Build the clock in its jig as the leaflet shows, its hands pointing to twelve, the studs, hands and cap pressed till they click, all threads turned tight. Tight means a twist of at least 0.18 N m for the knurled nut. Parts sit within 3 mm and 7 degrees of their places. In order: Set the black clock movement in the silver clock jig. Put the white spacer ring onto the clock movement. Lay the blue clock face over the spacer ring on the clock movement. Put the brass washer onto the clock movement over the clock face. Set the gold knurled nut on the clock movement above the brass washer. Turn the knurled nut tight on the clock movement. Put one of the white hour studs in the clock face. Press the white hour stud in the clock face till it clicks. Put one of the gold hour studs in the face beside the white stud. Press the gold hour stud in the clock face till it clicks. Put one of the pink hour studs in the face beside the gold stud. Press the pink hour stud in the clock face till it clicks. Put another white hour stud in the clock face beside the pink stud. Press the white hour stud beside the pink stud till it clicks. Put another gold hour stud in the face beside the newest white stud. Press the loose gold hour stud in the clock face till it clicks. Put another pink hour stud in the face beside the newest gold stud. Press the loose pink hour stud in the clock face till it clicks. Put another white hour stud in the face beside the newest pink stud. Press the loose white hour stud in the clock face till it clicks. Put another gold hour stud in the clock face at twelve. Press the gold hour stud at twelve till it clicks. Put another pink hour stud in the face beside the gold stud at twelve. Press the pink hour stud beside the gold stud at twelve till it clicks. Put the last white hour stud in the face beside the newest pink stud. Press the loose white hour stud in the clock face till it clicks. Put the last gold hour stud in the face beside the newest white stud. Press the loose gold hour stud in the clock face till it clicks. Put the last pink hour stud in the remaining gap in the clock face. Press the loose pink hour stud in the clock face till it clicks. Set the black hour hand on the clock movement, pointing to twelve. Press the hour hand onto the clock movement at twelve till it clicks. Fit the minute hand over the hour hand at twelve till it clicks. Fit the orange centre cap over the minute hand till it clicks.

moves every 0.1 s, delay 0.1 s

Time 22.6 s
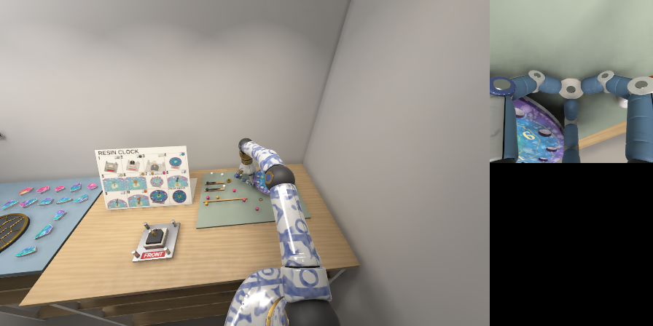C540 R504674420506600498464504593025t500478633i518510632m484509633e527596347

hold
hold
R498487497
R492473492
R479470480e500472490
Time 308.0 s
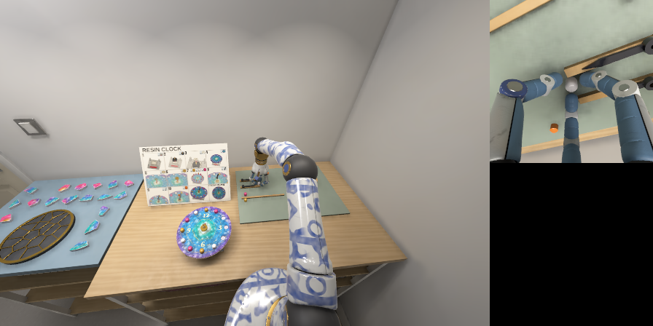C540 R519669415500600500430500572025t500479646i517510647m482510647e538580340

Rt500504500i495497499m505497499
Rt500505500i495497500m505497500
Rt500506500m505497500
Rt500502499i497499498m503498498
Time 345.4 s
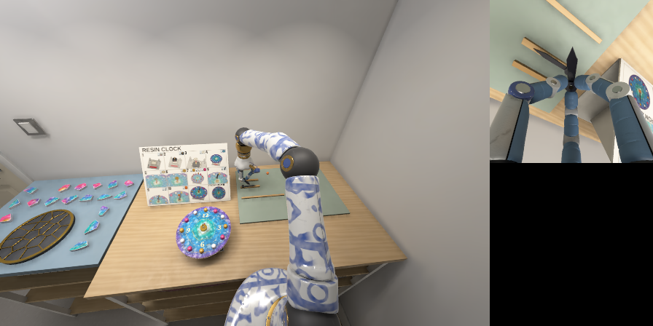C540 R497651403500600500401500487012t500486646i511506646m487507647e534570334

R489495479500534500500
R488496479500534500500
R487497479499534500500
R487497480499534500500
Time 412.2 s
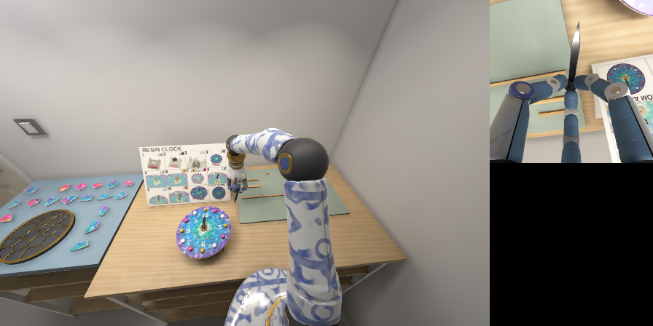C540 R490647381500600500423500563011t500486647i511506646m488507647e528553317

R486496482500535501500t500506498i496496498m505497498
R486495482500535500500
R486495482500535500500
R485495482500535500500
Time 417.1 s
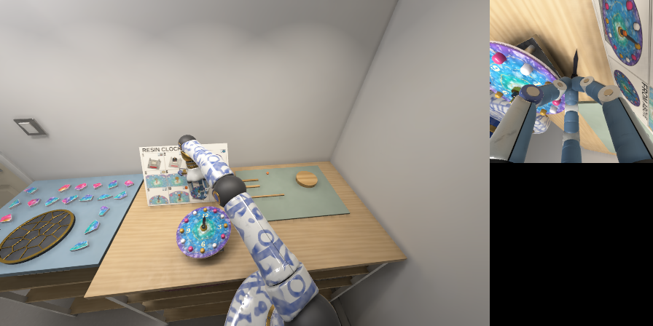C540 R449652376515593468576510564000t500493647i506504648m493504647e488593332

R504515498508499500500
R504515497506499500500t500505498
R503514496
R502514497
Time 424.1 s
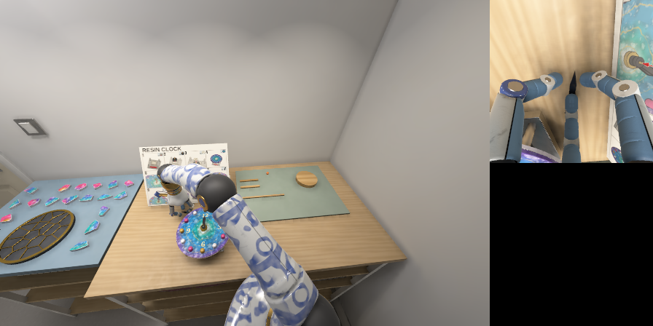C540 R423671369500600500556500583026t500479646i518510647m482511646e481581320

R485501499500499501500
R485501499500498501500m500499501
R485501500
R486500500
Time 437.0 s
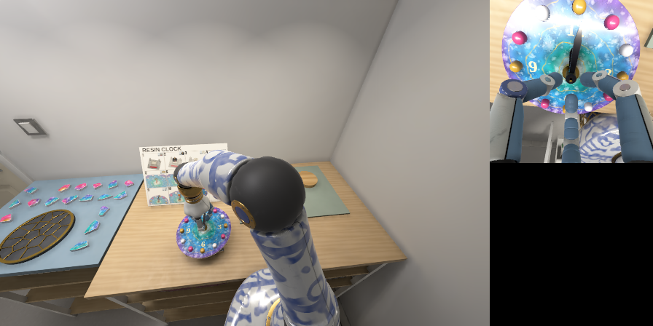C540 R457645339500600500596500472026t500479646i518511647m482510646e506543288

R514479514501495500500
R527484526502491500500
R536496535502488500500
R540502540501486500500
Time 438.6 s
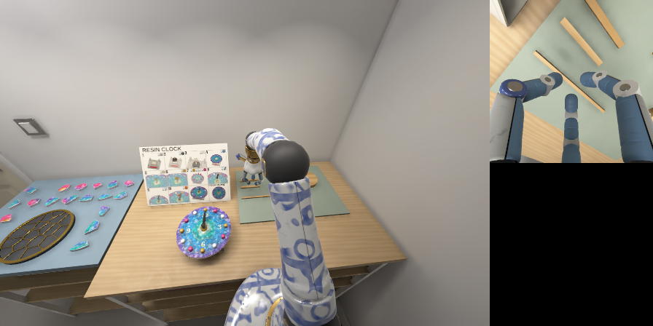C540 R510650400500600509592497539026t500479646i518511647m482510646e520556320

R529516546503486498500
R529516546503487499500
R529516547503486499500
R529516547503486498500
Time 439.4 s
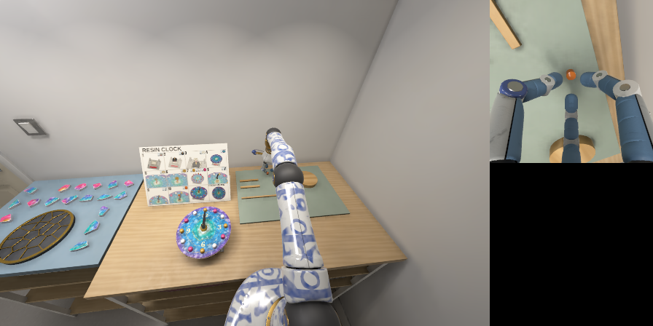C540 R533662436500599515570490570026t500479646i518511647m482510646e533593345

hold
hold
hold
hold
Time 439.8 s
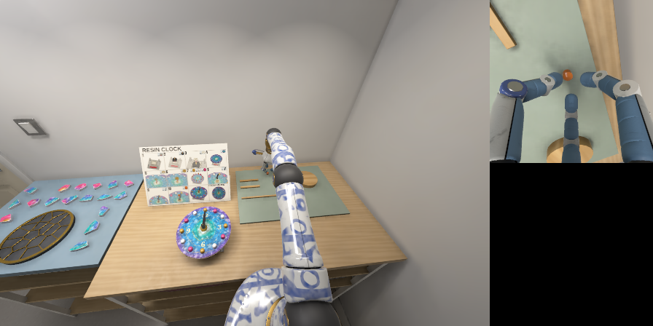C540 R533662437500599515570489570026t500479646i518511647m482510646e533594346

R499499500
hold
hold
hold
R500507499
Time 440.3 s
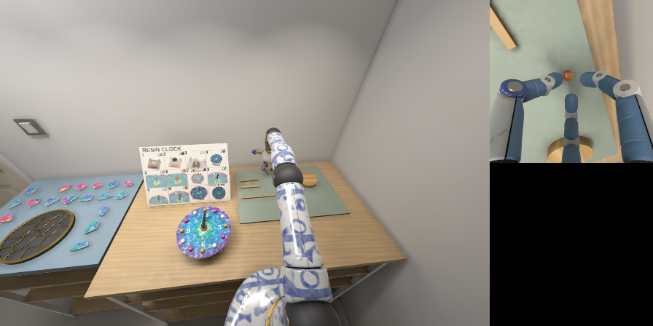C540 R533662437500599515570489570026t500479646i518511647m482510646e533594346

R501514499
R501514500
R500510500
R500508500
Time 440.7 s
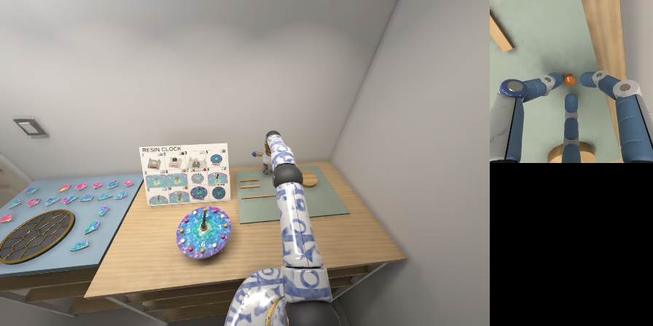C540 R533666436500599515570489570026t500479646i518511647m482510646e533595346

R500507500
R500505500
R500502499
Rt500502500i498498500m502499500
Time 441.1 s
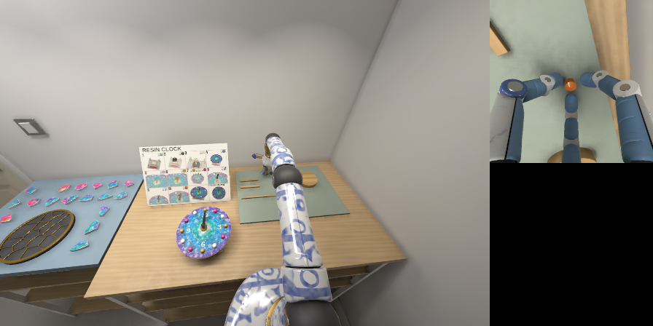C540 R533669437500599515570489570026t500479646i518511647m482510646e533596347

Rt500504501i496497500m504498500
hold
Rt500504500i495498500m504498500
Rt500505500i495498500m504498500
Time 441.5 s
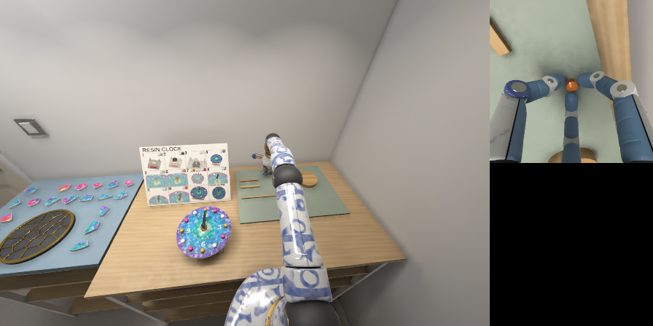C540 R533669436500599515570489570019t500483647i515509647m485509647e533595347

Rt500505500i495498500m504498500
Rt500504500i495497500m504497500
Rt500501499i497498498m503498498
Rt500503498i494496496m506496496
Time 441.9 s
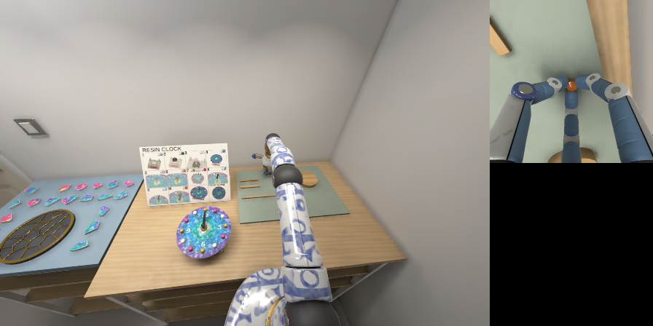C540 R533669436500599515570489570011t500487647i512507648m487507647e533595347

Rm506497496
Rt500504498
Rm505498498
hold
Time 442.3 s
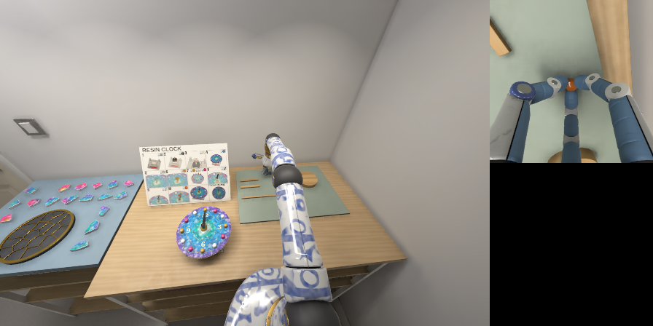C540 R533669436500599515570489570010t500487646i511506646m488507646e533595346

hold
R500498500
R500496500
R499495500
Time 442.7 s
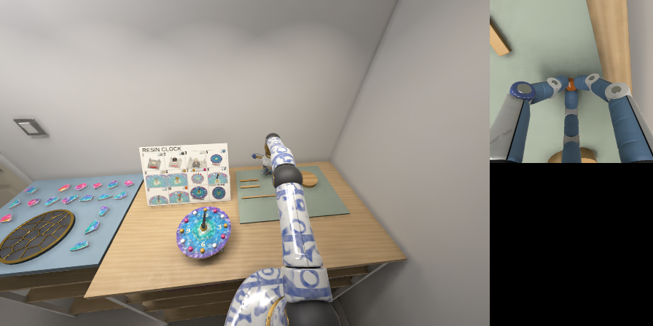C540 R533669436500599515570489570009t500487646i510506646m488507646e533595346

R499495500t500502499i499500500m503497499
R500495500i499500500m501499499
R500495500i499500500
R500497500t500499502i501501502m499501502
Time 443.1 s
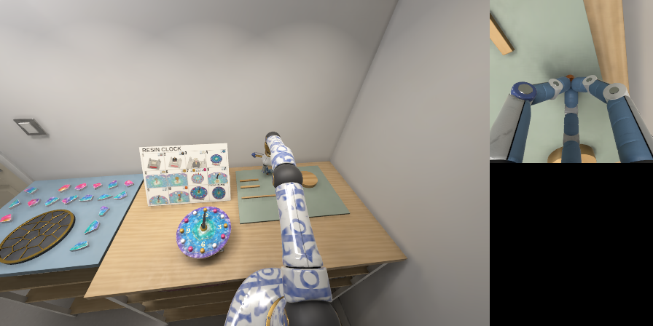C540 R533667436500599516570489570002t500490645i507504645m492504645e533594346

Rt500501502i499499502m500500502
Rt500502501m501499501
Rt500505500i496498500m504498500
Rt500505500i496498500m504498500
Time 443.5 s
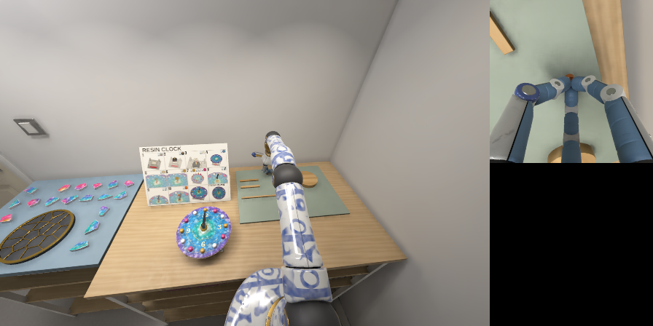C540 R533666436500599515570489570002t500491647i507504647m492505646e533594346

Rm504498500
Rt500504498i495497497m504498498
Rt500506497i493495496m506496497
R500498500i493495496
R500496500m506496497
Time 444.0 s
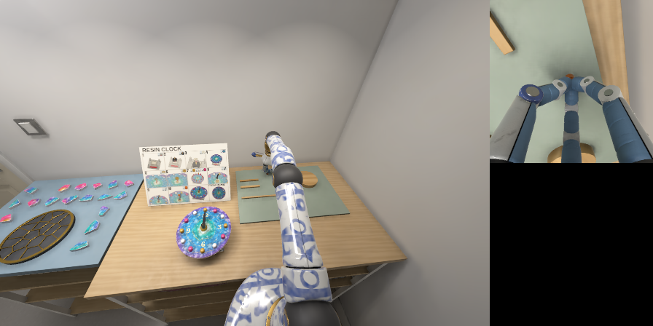C540 R533666436500599515570489570000t500493647i506504648m493504647e533594346

R500496500t500503498i495497497m504497497
Rt500496499i502501498m497502498
R500499500t500487499i511506499m490506499
Rt500485500i514507500m488507500
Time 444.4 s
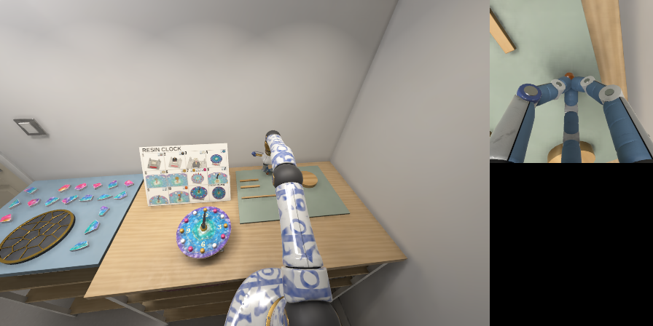C540 R533665436500599515570489570002t500491647i507504647m492505646e533594346

Ri512506500
Rt500495500
hold
Ri501501500
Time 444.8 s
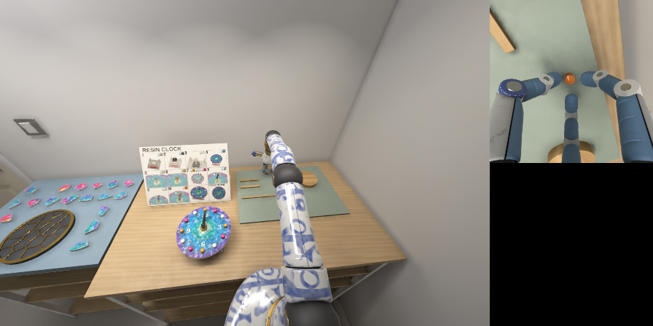C540 R533665436500599515570489570029t500477647i520511646m481511647e533594346

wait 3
R500504500499500500500t500501500i499499500m501500500
R500508501498500500500t500504499i495498499m506497498
R501509501498500500500t500501500i499500500m501500500
R501508500
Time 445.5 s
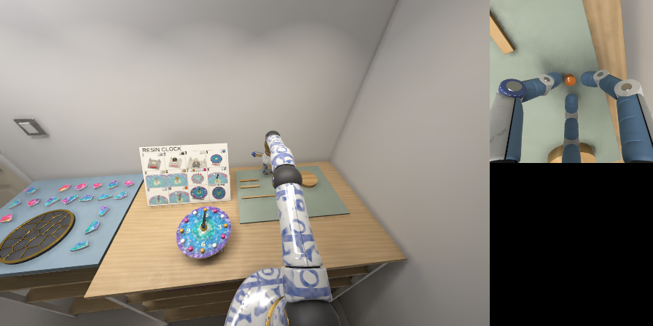C540 R533667437500599514570490570026t500479646i519511646m482511646e533597347

R500505499
hold
Rm499500500
R500500500t500502500i498499500m502498500
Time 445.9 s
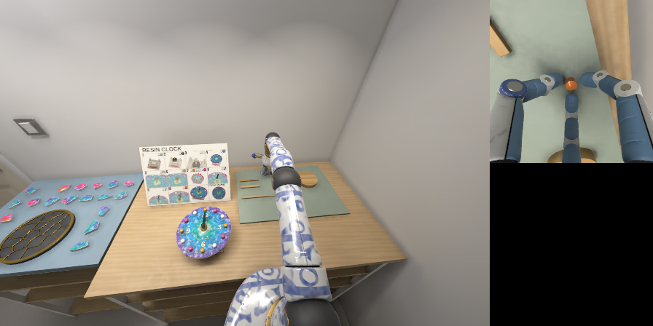C540 R533669437500599513570491570026t500479646i519511646m482511647e533599347

Rt500504500i497498500m503498500
Ri496498500
Rt500509496i488493495m512493494
Rt500520489i475486484m526485483
Rt500499501i501500501m499501501
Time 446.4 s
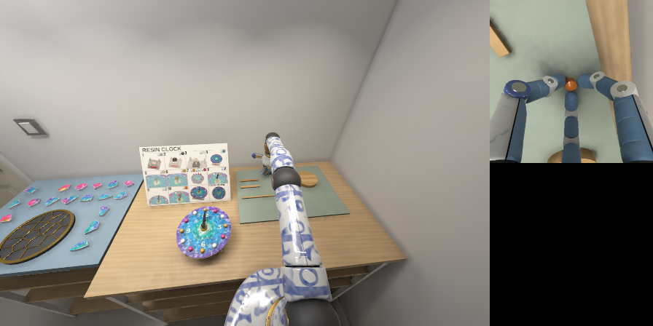C540 R533669437500599513570491570015t500484646i514508645m487508646e533599348

Rt500498502i501500501m498501502
Rt500497502i499500500m499500501
R500501499t500502500i498499499m502498499
R500501496498500500500
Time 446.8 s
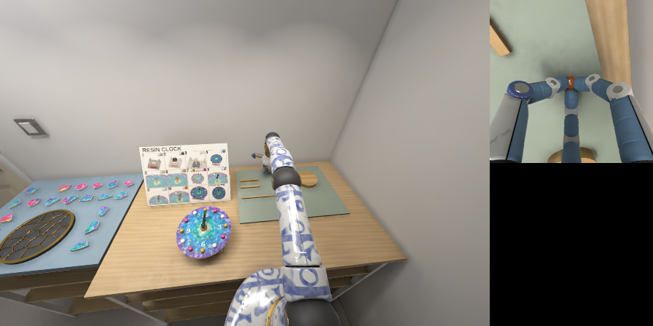C540 R533669437500599513570491570007t500487645i510506644m490505644e533599348

R500501492497500500500t500501500i500499500m501500500
R500501491496500500500i501499501m499501501
R500501490496500500500t500499500m498501501
R500501490496500500500i502500501m497501501
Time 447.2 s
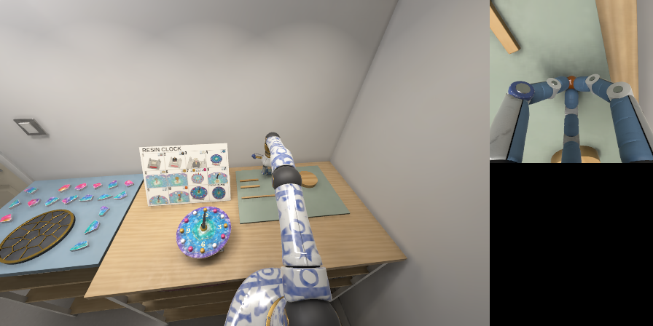C540 R533669434500600510570493571007t500488645i510506644m491505644e533597347

R500501490496500500500t500498501
R500502490496500500500t500498501i502501501
R500502490496500500500
R500502489496500500500
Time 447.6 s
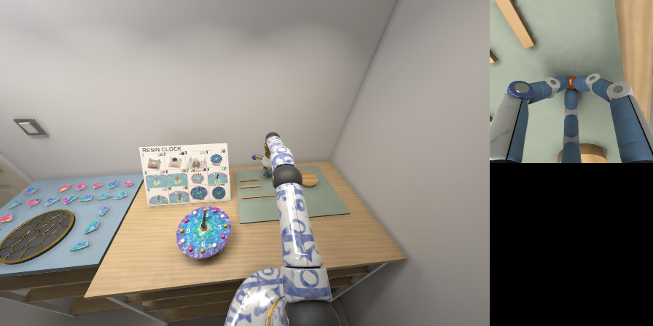C540 R533669430500600505570497571010t500486645i510506644m489506645e533595347

R500501491496500500500m499501501
R501502494
hold
R500500499t500499500i501501501
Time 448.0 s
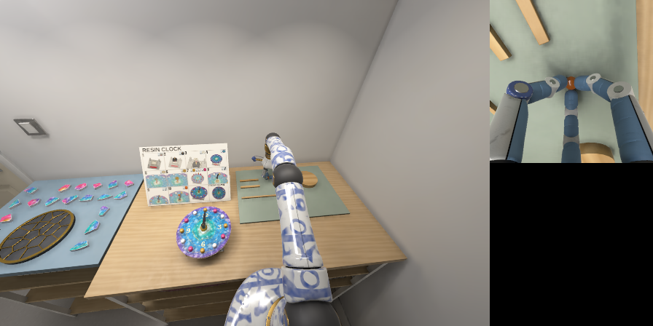C540 R533669426500600500570500571012t500485646i512507645m488507646e533593346

hold
hold
R500501500i501500500m499501500
R500502500t500501500i499499499m502499499
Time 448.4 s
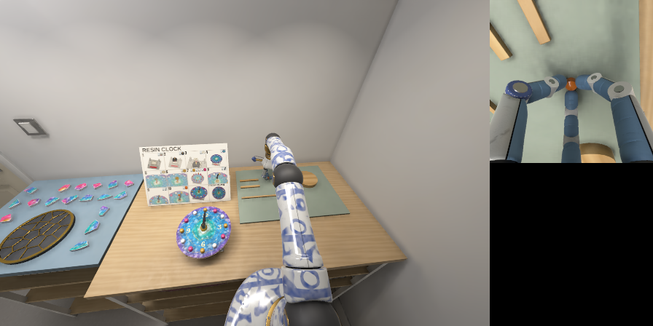C540 R533669426500600500570500571014t500485646i513508646m487507646e533594346

Rt500502500i497498499m503498499
hold
Rt500502499
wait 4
R501501500
hold
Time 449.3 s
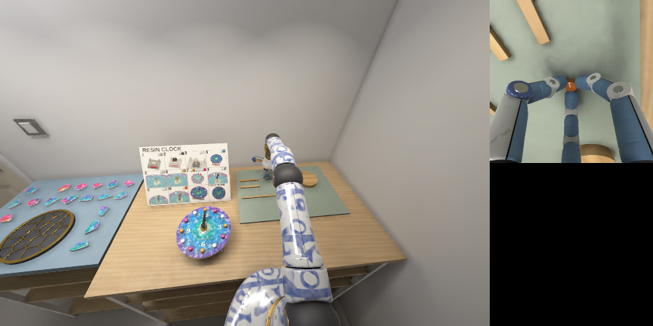C540 R533670426500600500570500571012t500485646i512507646m488507646e533594346

hold
Rt500502499i497498498m503499498
Rt500503499
R500500500m504498498
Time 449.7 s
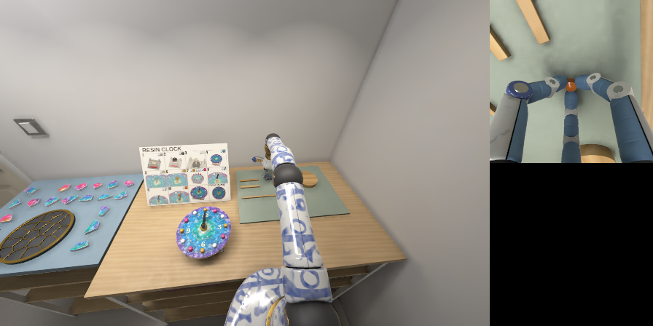C540 R533670426500600500570500571012t500485646i512507645m488507646e533594346

R500497500
R500493500
R500491500
R500492500
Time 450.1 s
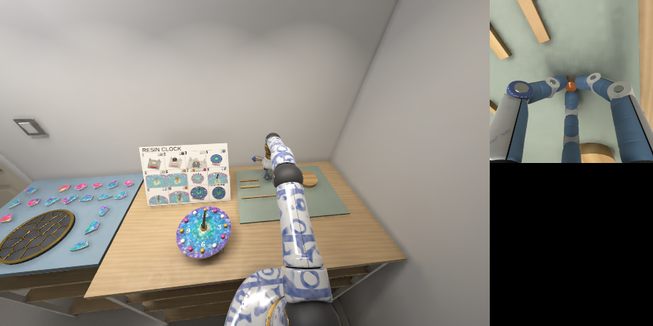C540 R533669426500600500570500571012t500486646i512507645m489507646e533593346

R500495500
hold
hold
hold
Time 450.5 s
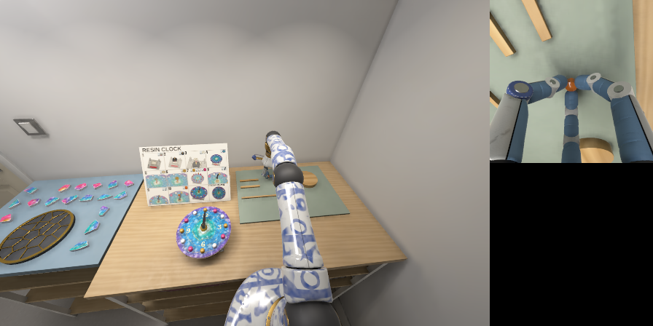C540 R533667426500600500570500571012t500486646i512507645m489507646e533593346

R493490492500498500500
R486480484500495500500
R478477475500492500500
R474482471500491500500
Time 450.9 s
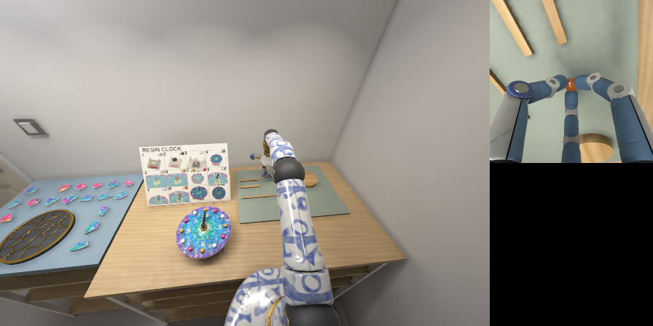C540 R529661422500600500567500574012t500486646i512507645m489507646e531585343

R472485468500490500500
R471485467499490500500
R471485467499490500500
R471486467499489500500
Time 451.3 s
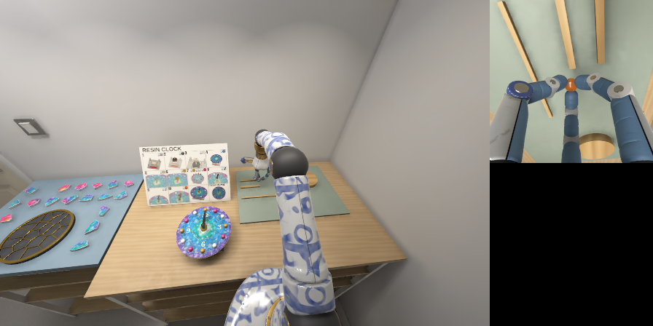C540 R517655408500600501555500583012t500486646i512507645m489507646e526568333

R472486468499490500500
R471487467499490500500
R470488467499490500500
R471489466499490500500
